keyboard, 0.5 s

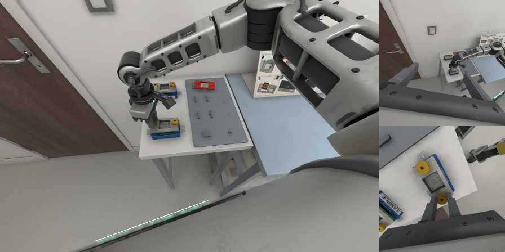R -130 401 289, -1 100 0, -17 0 -99, 24. L -311 -80 61, 17 58 80, 95 10 -28, 110. Base. Head -17 56. Camera 1330, 0 83 56, 100 0 0

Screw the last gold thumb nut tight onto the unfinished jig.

R> f1 w1 e61 x24
